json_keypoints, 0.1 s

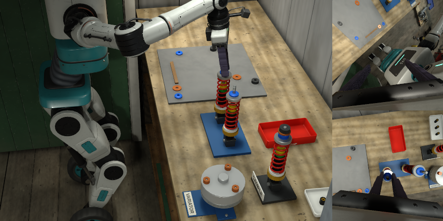R 508 -400 235, 17 -6 -98, -33 -95 0, 29. L 276 92 466, -28 -31 -91, -51 -76 42, 128. Base. Camera 76 -1685 1124, 14 77 -62, 98 -18 -1
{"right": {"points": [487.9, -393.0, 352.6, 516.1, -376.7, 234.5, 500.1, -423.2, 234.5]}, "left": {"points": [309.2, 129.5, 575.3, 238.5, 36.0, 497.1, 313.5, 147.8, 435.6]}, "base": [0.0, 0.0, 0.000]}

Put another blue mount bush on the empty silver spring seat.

{"right": {"points": [488.5, -393.8, 351.5, 519.1, -368.3, 233.4, 497.2, -431.8, 233.2]}, "left": {"points": [309.4, 129.4, 575.3, 238.7, 35.8, 497.1, 313.7, 147.7, 435.6]}}
